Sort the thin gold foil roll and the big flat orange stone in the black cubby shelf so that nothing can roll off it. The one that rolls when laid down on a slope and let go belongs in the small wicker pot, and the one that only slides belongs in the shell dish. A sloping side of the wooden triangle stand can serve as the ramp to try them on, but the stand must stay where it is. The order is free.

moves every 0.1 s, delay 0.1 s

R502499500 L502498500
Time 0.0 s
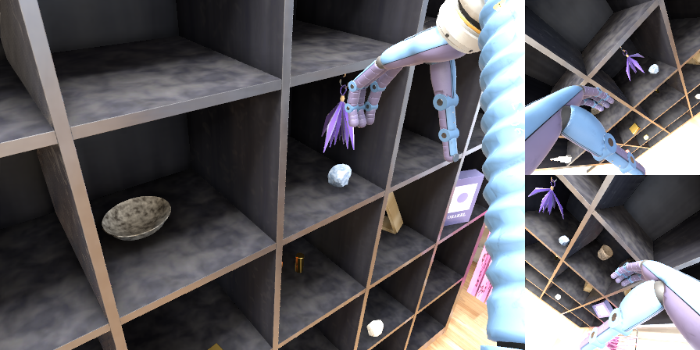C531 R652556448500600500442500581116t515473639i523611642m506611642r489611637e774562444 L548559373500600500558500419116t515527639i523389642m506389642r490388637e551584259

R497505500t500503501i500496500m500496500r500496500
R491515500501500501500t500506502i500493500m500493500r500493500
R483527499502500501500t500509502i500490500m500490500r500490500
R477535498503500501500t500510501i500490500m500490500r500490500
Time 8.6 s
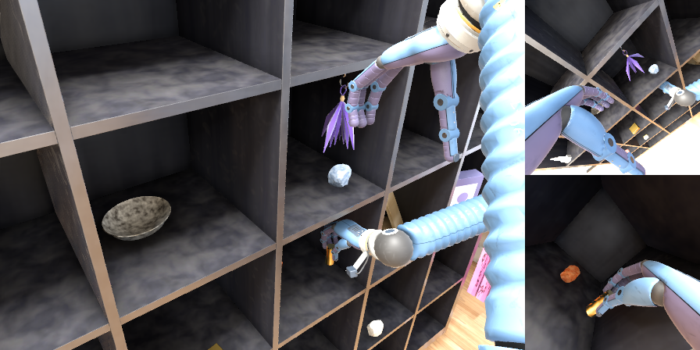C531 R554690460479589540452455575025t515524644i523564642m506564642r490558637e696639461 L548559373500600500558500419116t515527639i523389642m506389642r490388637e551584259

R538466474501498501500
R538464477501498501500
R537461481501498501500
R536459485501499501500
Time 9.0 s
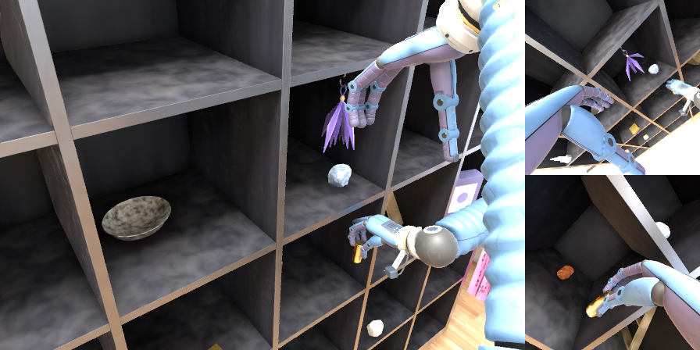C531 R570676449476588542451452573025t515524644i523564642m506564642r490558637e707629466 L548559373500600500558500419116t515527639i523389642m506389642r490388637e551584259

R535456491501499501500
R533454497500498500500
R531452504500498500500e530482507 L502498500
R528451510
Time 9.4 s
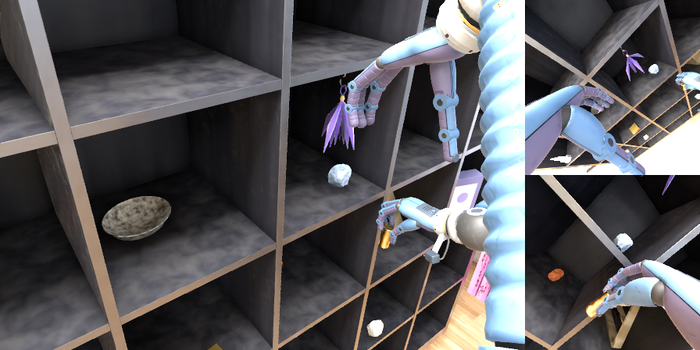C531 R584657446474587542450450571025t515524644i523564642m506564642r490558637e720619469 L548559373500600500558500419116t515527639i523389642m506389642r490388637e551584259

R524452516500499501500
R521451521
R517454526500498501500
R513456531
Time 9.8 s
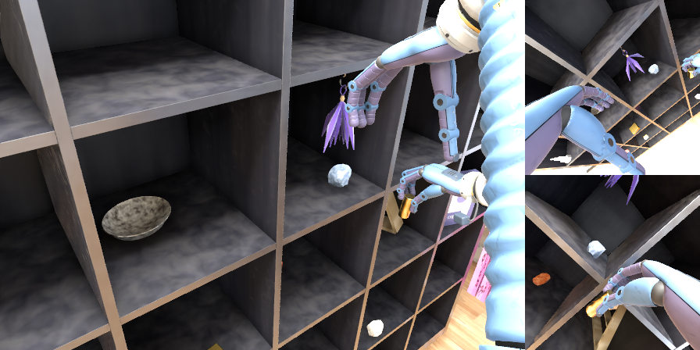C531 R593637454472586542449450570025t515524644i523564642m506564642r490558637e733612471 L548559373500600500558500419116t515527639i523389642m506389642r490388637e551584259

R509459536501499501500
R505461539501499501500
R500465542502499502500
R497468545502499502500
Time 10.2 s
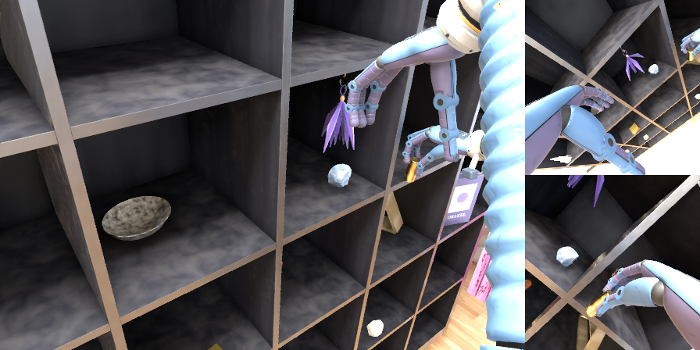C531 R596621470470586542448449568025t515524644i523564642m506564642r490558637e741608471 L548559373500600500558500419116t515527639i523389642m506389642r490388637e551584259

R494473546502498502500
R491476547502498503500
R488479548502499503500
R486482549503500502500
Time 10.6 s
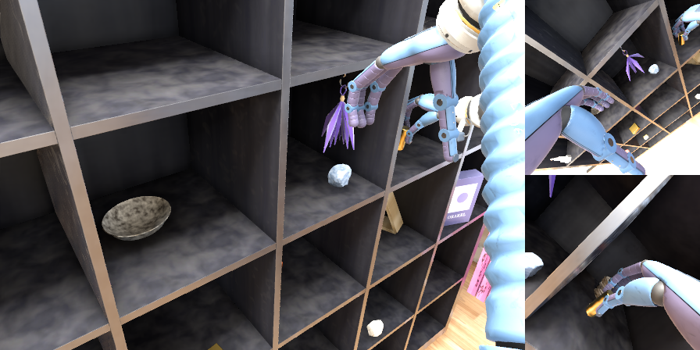C531 R591610490467584543448445566025t515524644i523564642m506564642r490558637e741608471 L548559373500600500558500419116t515527639i523389642m506389642r490388637e551584259

R485485549503500502500
R484487549503499503500
R484489549
R484491549502500502500
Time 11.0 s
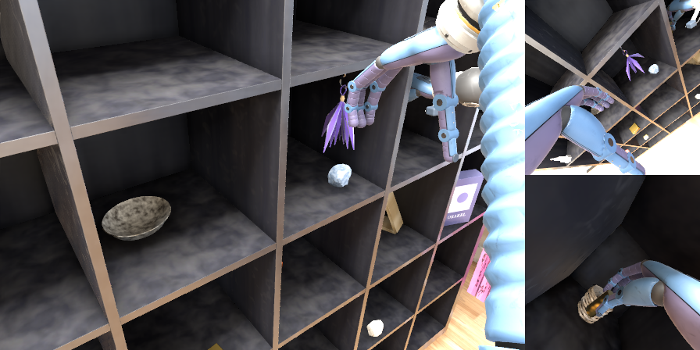C531 R584604512465582546449442564025t515524644i523564642m506564642r490558637e734609470 L548559373500600500558500419116t515527639i523389642m506389642r490388637e551584259

R486494543502501501500
R489497535
R492497525
R496498517501501500500
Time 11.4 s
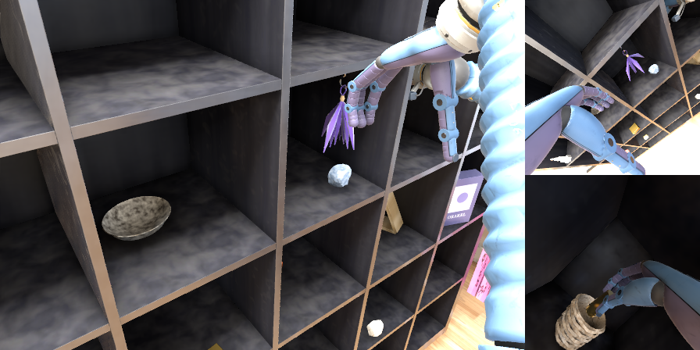C531 R578602529465581547449441563025t515524644i523564642m506564642r490558637e725610468 L548559373500600500558500419116t515527639i523389642m506389642r490388637e551584259

R499498508
hold
R502498500
hold
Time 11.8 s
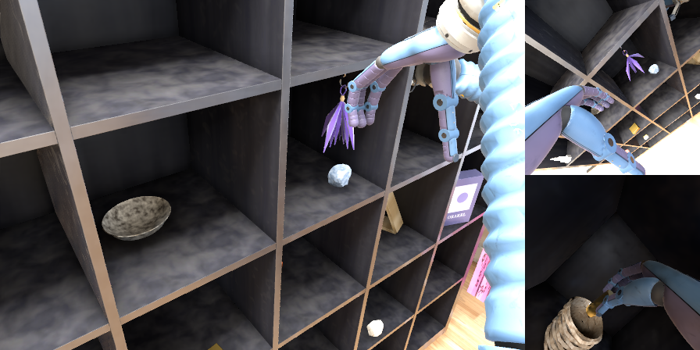C531 R577602533465581548450441563025t515524644i523564642m506564642r490558637e724610467 L548559373500600500558500419116t515527639i523389642m506389642r490388637e551584259

R501499500
R500505503499501499500
R498512507498501498500
R496520510496501496500i499494498
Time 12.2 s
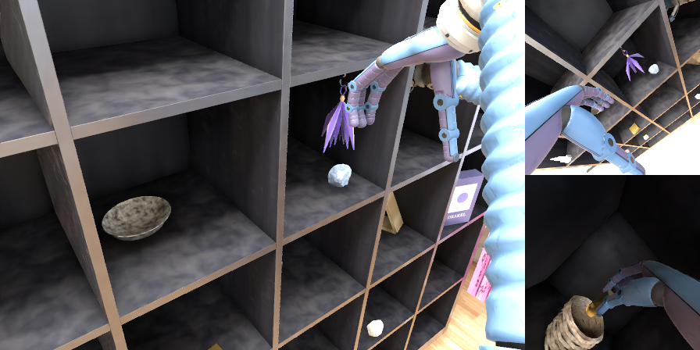C531 R576605534467582547449443564025t515524644i523564642m506564642r490558637e722611467 L548559373500600500558500419116t515527639i523389642m506389642r490388637e551584259

R495526511495501495500
R495530509495501495500
R497531508495501495500
R499526506496501496500
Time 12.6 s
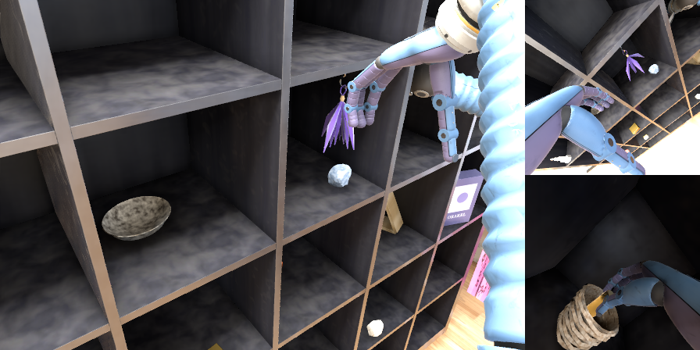C531 R574619538474588541446452569025t515524644i523563642m506564642r490558637e716615466 L548560373500600500558500419116t515527639i523389642m506389642r490388637e551584259

R499521504497501497500
R500515503498501497500
R501509501
R502503500499500499500
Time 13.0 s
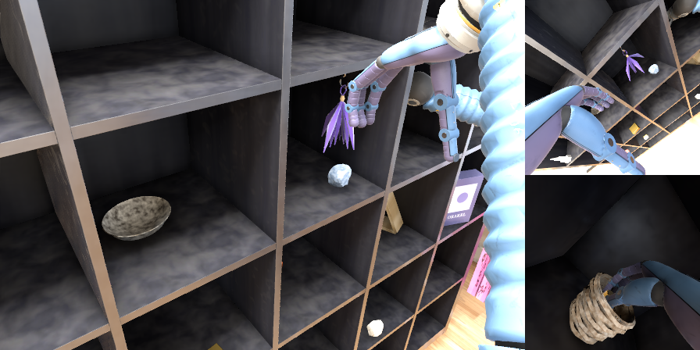C531 R573627540478590538445456571025t515524644i523563642m506564642r490558637e713618466 L548559373500600500558500419116t515527639i523389642m506389642r490388637e551584259

hold
hold
Rt501505501i499495499m500498500
Rt500502500i500498500m500499500
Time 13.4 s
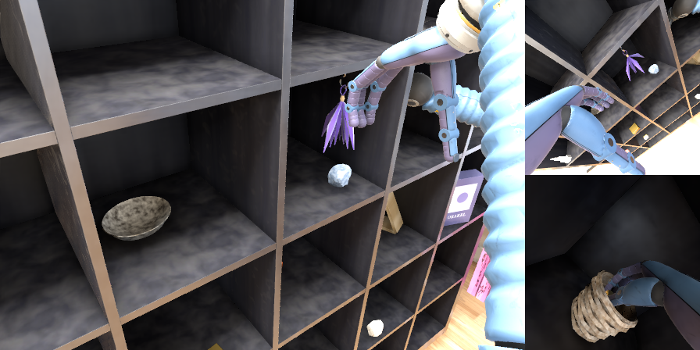C531 R573627540479590537445457572025t515524645i523563642m506564642r490558637e713618466 L548559373500600500558500419116t515527639i523389642m506389642r490388637e551584259

Rt500499500i500501500m500501500
Rr500501500
Ri500501500m500501500r500502500
Rt500499500i500501500m500501500r500502500
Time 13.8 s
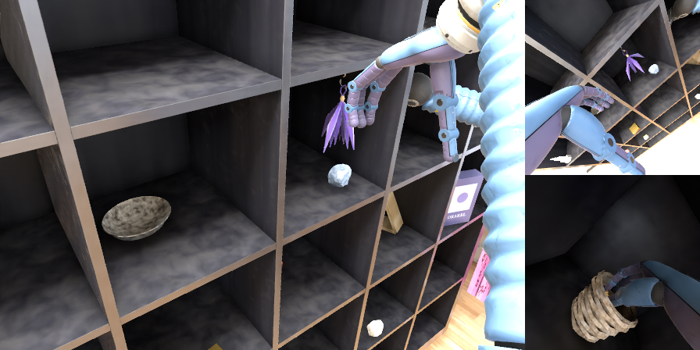C531 R573627540479590537445457572028t515522644i523565643m506565642r490559637e713618466 L548559373500600500558500419116t515527639i523389642m506389642r490388637e551584259

Rt500497500i500503500m500504500r500504500
Rt500496500i500504500
Rt500496500i500502500m500502500r500503500
Rt500496500r500505500
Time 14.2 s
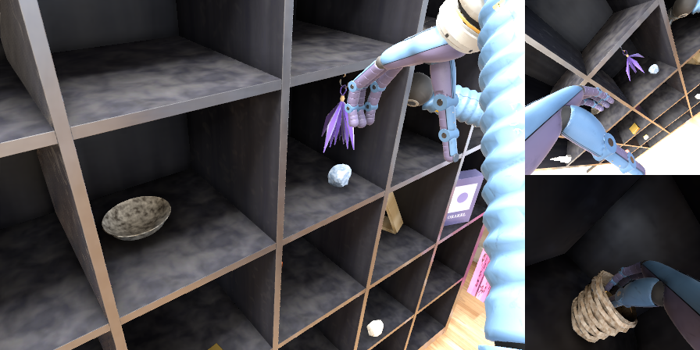C531 R573627540479590537445457572035t515519644i523568643m506569642r490563637e713618466 L548559373500600500558500419116t515527639i523389642m506389642r490388637e551584259

R502497500i500498500m500498500
R502489499501500501500t500499500
R502480498
R503476497502500502500
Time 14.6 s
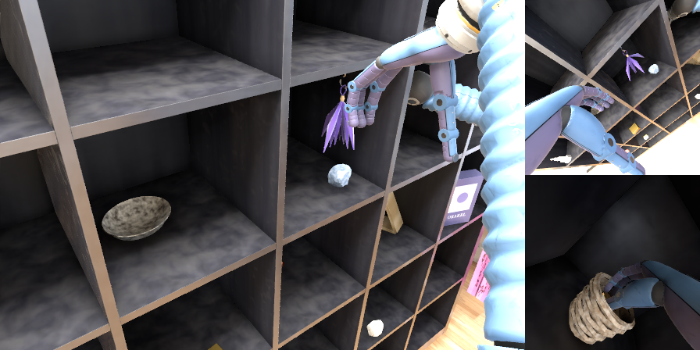C531 R573623540478590538445456571036t515516644i523567643m506567642r490567637e713616465 L548559373500600500558500419116t515527639i523389642m506389642r490388637e551584259

R505476497503500502500
R507476495503500502500
R508476494503500503500
R506484496
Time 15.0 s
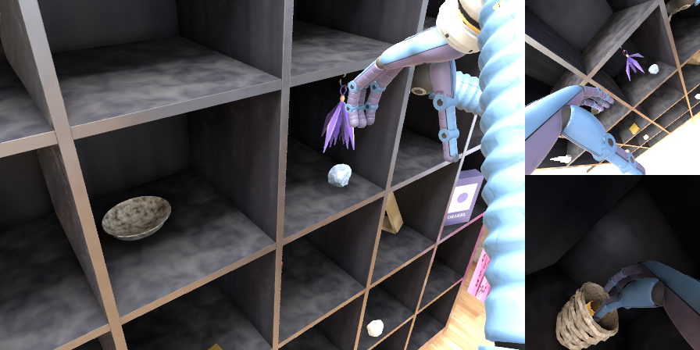C531 R575613538475587542447451569036t515516644i523567643m506567642r490568637e716612465 L548559373500600500558500419116t515527639i523389642m506389642r490388637e551584259

hold
hold
hold
R502498499
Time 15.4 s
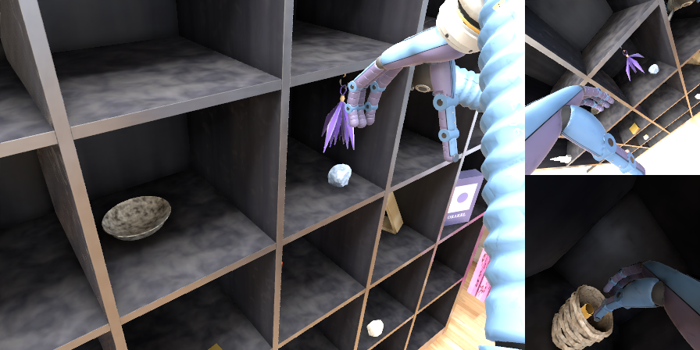C531 R575612538474587542447451569036t515516644i523567643m506567642r490568637e716612465 L548560373500600500558500419116t515527639i523389642m506389642r490388637e551584259

hold
R503497499
hold
hold
R502498499
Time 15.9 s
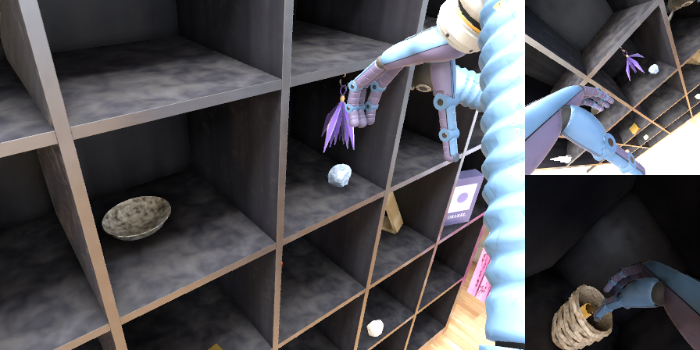C531 R575612537474587542447451569036t515516644i523567643m506567642r490568637e717611465 L548559373500600500558500419116t515527639i523389642m506389642r490388637e551584259

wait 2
R507489494503501502500t500497500i500503500m500503500r500503500 L501509505501498500500t500497501i500504500m500503500r500503500
R514480486505501503500t500493499i500507499m500507500r500507500 L499521510502496500500t500494502i500507500m500507500r500507500
R523476475506500504500t500490499i500510499m500509500r500510500 L498534515504494500500t500491502i500510500m500510500r500510500
R529478465507500505500t500489499i500511500m500510500r500511500 L497542517505492500500t500492501i500510500m500511500r500511500e490520495
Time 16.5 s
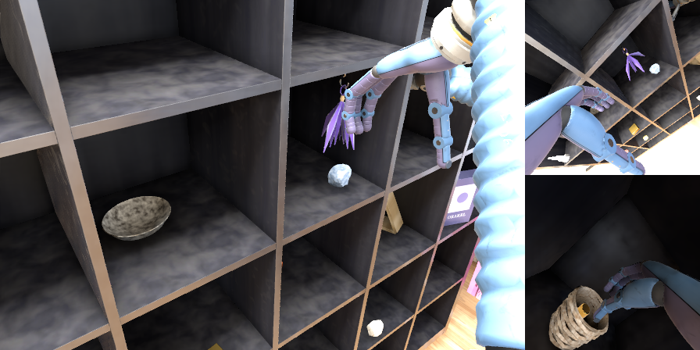C531 R578608535473585546449447568042t515513644i523570642m506570642r490571638e721610466 L547564375501600501561501420116t515524640i523393642m506392642r490392637e550586259

R533485459506501504500t500488498i500510500m500510500r500510500 L498547518505492499500t500494500i500505500m500505500r500505500e491520494
R533492456504501503500i500507500 L499548517505492499500t500498500i500501500m500501500r500504500e490522495
R533497456503501502500t500496499 L499549517505492500500t500492501i500504500m500502500e490522497
R532501456502500501500 L499548516505492500500t500499500i500502500m500502500e491520497
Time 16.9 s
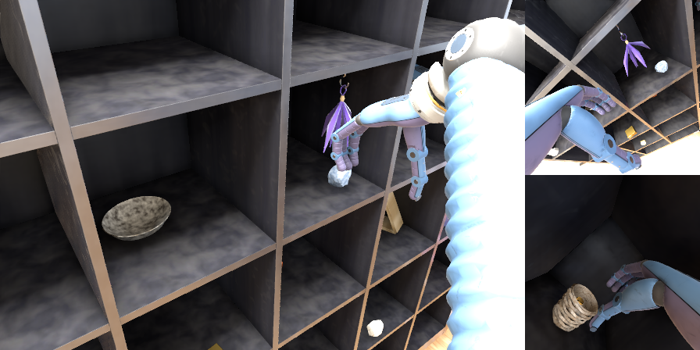C531 R592602516468578554453437562068t515500643i523583642m506583642r490584638e743607471 L546587384501600509571506430098t515515641i523402642m506401642r490402637e545597255

R532504455501500500500e526504505 L500549516505492500500e492519498
R532503455501500500500 L500549515505492500500e492519500
R532504456501500501500 L500549515505492500500e492519501
R531503455 L500548516505492500500e493516503
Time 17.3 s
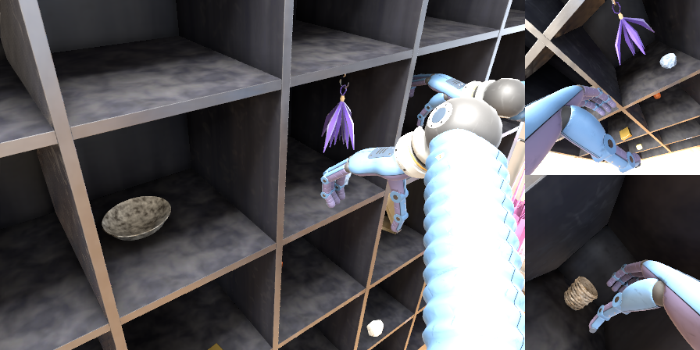C531 R605603498467575557454434560069t515500643i523584642m506584642r490584638e755607472 L545609391499599516579511439095t515514641i523404642m506403642r490403637e542605254

R532503455501501500500 L500548516505492501500e494514506
R531502457501501500500 L499549517505492501500e493516508
R527500462501500500500 L499548518505492501500e493515511
R523498469501500501500 L499547519505492501500e493514514
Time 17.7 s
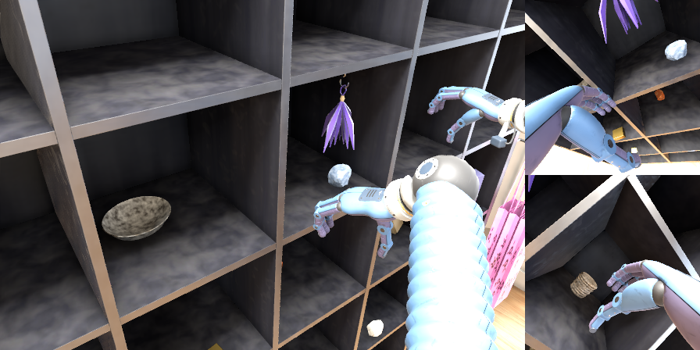C531 R618605479466574559456432559069t515500643i523584642m506584642r490584638e764606472 L544631399496597523585516450095t515514641i523404642m506403642r490403637e539611257

R518496477501501501500 L498546520505492501500e494511518
R513496485501501500500 L497546522505492501500e494510521
R507497492 L496545524505492501500e494511526
L495545526504492501500e494511530
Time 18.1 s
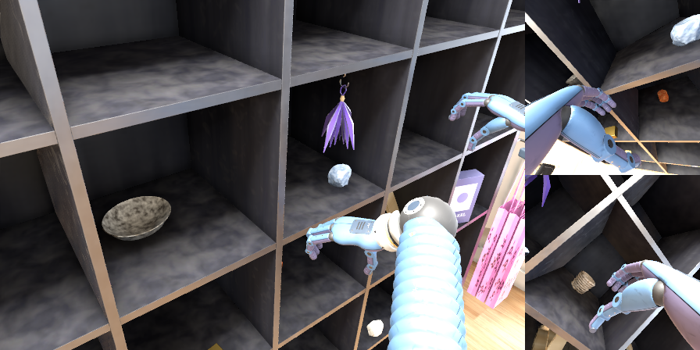C531 R624604471465572560457431558069t515500643i523584642m506584642r490584638e766604471 L542651408491595530590520462095t515514641i523404642m506403642r490403637e537615265

L493543528504492501500e495511534
L493540530504492502500e496510537
L492538531504491502500e497511540
L491537533504491501500e498511541
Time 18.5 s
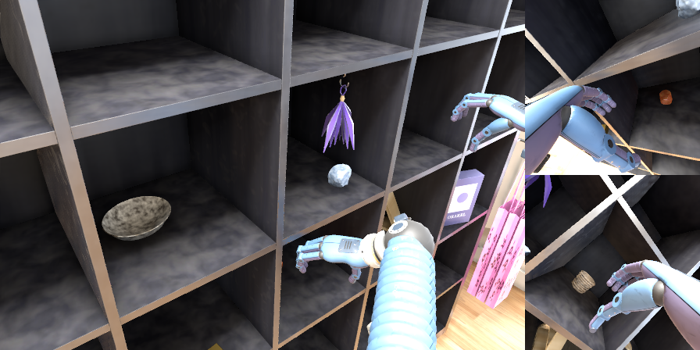C531 R624604471466572560457431558069t515500643i523584642m506584642r490584638e766604471 L538670421486593534594523475095t515514641i523404642m506403642r490403637e535619279

L489535535504492501500e500512544
L488533536504492501500e502513547
L487532537503491501500e504514550
L486529539503491501500e506515551
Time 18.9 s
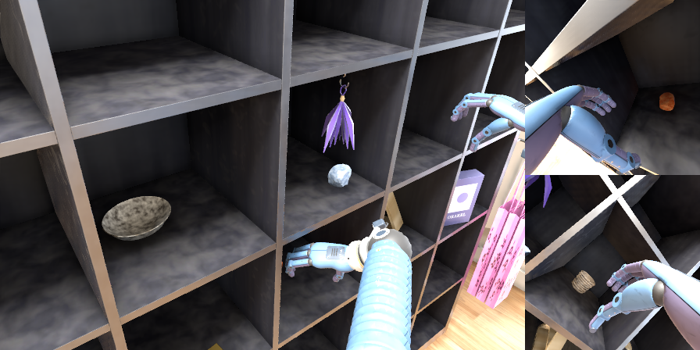C531 R624604471466572560457431558069t515500643i523584642m506584642r490584638e766604471 L532686437481591536596525488095t515514641i523404642m506403642r490403637e536624298

L486528540503491501500e507517552
L485527541503491500500e510520551
L484524542503491500500e513519553
L483522543502490499500e516520553
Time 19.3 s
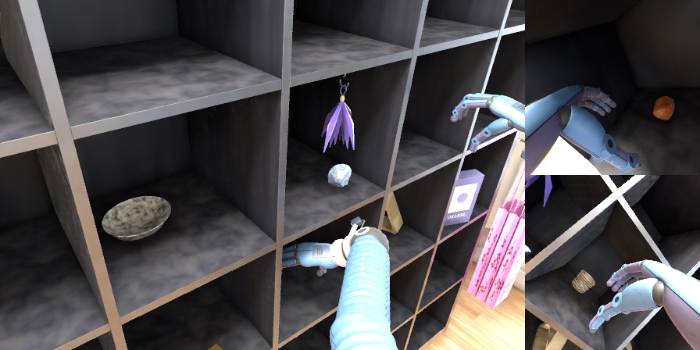C531 R624604471466572560457431558069t515500643i523584642m506584642r490584638e766603471 L525699454476590537597525502095t515514641i523404642m506403642r490403637e540630319

L483523543502490498500e519522555
L483518543502490498500e522521554
L485514537502491498500e522520548
L487512530502493499500
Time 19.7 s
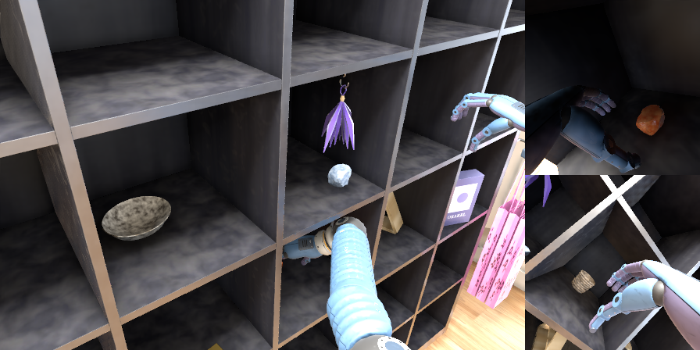C531 R624604471466572560457431558069t515500643i523584642m506584642r490584638e766604471 L518708471474590535596522515095t515514641i523404642m506403642r490403637e545636335

L490506522502495499500
L494504515501496499500
L497500507
hold
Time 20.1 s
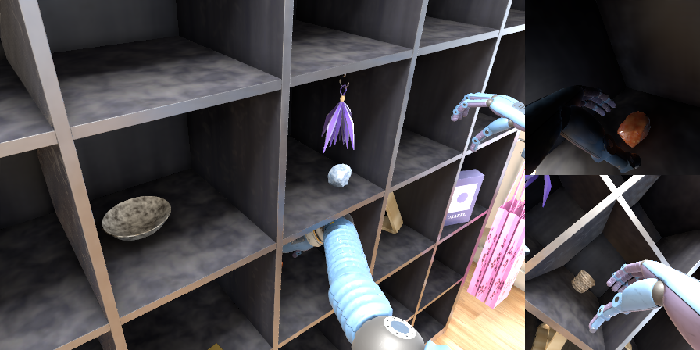C531 R624604471466572560457431558069t515500643i523584642m506584642r490584638e766604471 L513713482473590534595519524095t515514641i523404642m506403642r490403637e552643348

L500498499
hold
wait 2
R499499499 L501497499
R498499498 L501495498
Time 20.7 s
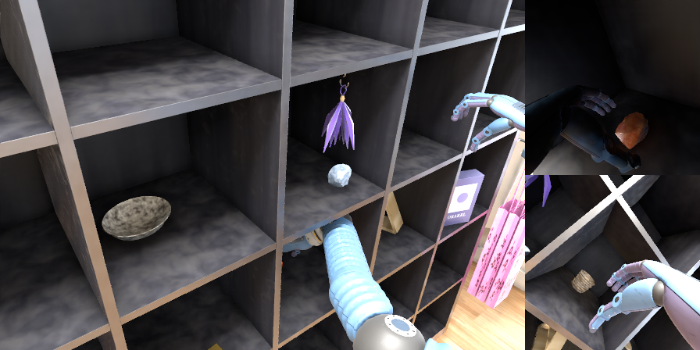C531 R624604471466572560457431558069t515500643i523584642m506584642r490584638e766604471 L513713482473590535595519524095t515514641i523404642m506403642r490403637e552643348

hold
hold
hold
L497503503500497498500t500499503i500502500m500502500r500502500
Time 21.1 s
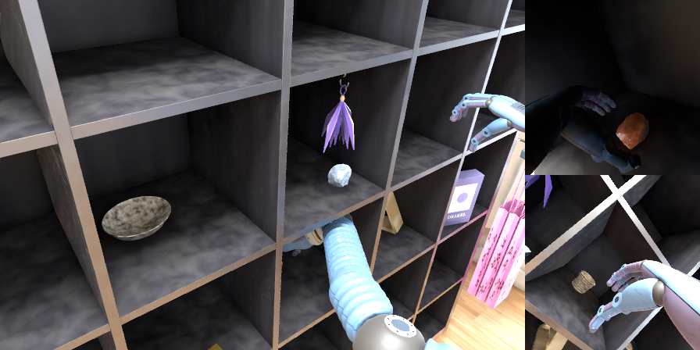C531 R624604471466572560457431558069t515500643i523584642m506584642r490584638e766604471 L513712482473590535595519524095t515514641i523404642m506403642r490403637e552642347

L495508507499493497500t500494501i500505500m500505500r500505500
L494514510499491496500t500493499i500505500m500505500r500505500
L493515510499491495500t500495499i500501500m501500500r500504500
L494515507499492496500t499494503i500504500m500501500e520516527
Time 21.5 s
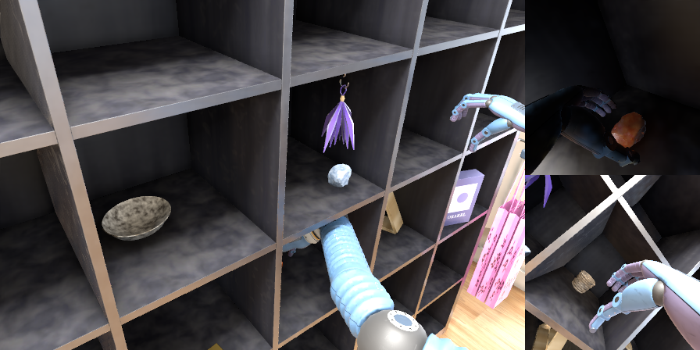C531 R624604471466572560457431558069t515500643i523584642m506584642r490584638e766604471 L511717485475592531593515533084t515507642i523408642m506408642r490408637e558648356

L496511505500494498500t499504502i500502500m500502500
L498508502500496499500t500500498
L499505500500497499500t500492501i500506500m500503500
L500502499t501500497i500499500m500501500
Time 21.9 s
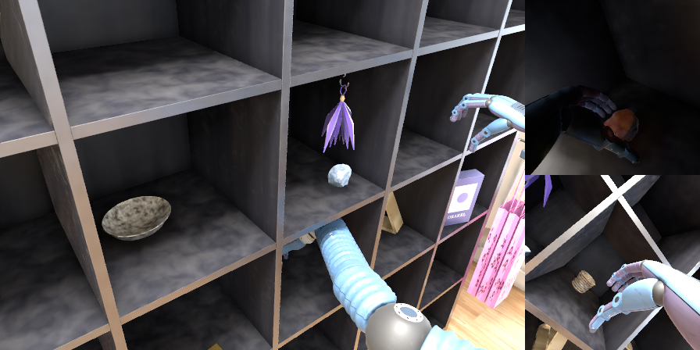C531 R624604471466572560457431558069t515500643i523584642m506584642r490584638e766604471 L509723487476593528591511541084t515509643i523411642m506409642r490409637e562651361

L500500499t500501499i500499500
Lt500503497i500497500
Li500499500
L501498499t500500499i500502500m500502500r500502500
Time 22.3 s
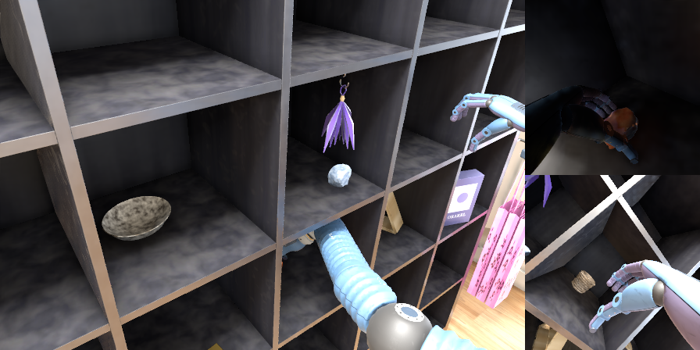C531 R624604471466572560457431558069t515500643i523584642m506584642r490584638e766604471 L509724487476593528590511542082t515508642i523411642m506410642r490409637e562652361

Lt500497500i500505500m500505500r500505500
Lt500495501m500505500r500505500
Lt500495501i500505500m500505500r500505500
Lt500501500i500505500m500505500r500505500
